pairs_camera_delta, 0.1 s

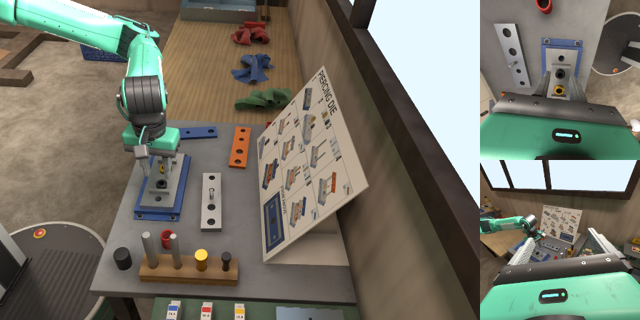R -324 11 339, 82 -23 52, 55 51 -66, 110. L -193 27 778, -5 73 69, -99 -13 7, 39. Camera 671, 5 -72 -69

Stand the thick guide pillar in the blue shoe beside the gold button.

R: position x=+0 y=+1 z=+0 | L: position x=+5 y=+3 z=-51 rotation rx=-0.4 ry=+6.1 rz=+5.9
